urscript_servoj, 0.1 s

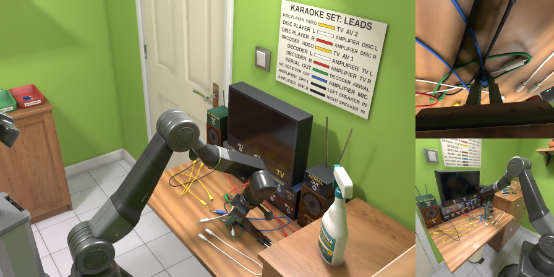R joints 22 50 71 25 79 -134, 539 -157 818, -11 49 -86, -98 -22 0, 13. Torso joints 365. Base. Camera -393 -850 1822, 66 57 -49, 65 -76 -1
servoj([0.3820, 0.8649, 1.2392, 0.4336, 1.3773, -2.3333])
rq_move(226)
set_torso([0.365])
set_base([0.000, 0.000, 0.0000])

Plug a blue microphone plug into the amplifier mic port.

servoj([0.3810, 0.8655, 1.2402, 0.4324, 1.3755, -2.3321])
rq_move(239)
